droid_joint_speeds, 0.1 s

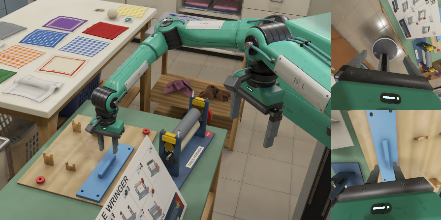R joints 65 62 -86 88 -101 71 -17, 578 -449 111, -1 2 -100, 70 -72 -2, 41. L joints 109 29 -82 118 113 -97 92, 421 57 492, 0 0 -100, 0 -100 0, 110. Torso joints 733. Base. Camera 952 572 999, -42 -72 -55, -87 48 4

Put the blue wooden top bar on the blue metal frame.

[-0.03, -0.10, -0.02, -0.14, -0.01, 0.01, -0.01, 0.63, 0.00, 0.00, 0.00, 0.00, 0.00, 0.00, 0.00, 0.00, 0.000, 0.000, 0.000, 0.00]
